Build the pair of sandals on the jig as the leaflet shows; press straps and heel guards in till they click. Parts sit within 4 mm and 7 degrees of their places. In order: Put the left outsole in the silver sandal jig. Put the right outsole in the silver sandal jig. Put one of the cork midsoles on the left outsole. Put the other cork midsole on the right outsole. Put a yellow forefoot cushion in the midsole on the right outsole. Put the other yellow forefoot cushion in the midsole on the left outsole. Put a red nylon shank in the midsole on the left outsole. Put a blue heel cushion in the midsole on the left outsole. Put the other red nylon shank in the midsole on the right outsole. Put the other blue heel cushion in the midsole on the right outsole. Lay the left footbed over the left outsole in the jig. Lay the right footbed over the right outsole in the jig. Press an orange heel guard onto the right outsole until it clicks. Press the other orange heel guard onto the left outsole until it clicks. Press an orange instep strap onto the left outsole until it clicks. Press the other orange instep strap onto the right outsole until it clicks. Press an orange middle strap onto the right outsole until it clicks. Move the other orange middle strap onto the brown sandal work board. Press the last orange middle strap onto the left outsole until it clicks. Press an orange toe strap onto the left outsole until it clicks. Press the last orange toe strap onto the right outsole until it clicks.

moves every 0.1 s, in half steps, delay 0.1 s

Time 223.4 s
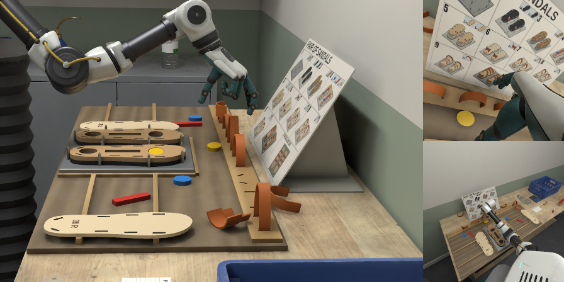C516 R514597659488599507597513481096t515488623i524606624m506606625r490540566l478538559e422578651

hold
hold
R495498502498510499500t500508501i500494501m500495500
R494498504498520499500t500517501i500484501m500487500
R490502506498532499500t500516501i500485501
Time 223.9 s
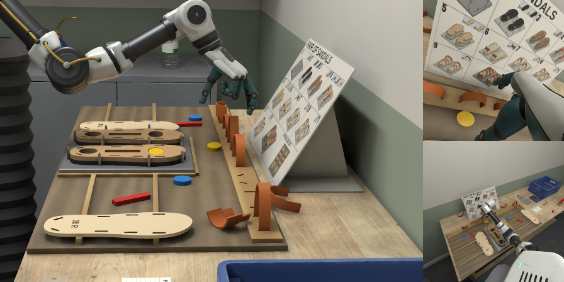C516 R514598659489599507597513477096t515492624i524602625m506604625r490540566l478538559e422578651

R490502506496538498500t500513500i500488500m500488500
R490504506496540500500t500507500i500495500m500488500
R491502505496540500500t500506500i500495500m500489500
R491504505496540500500i500495500m500495500
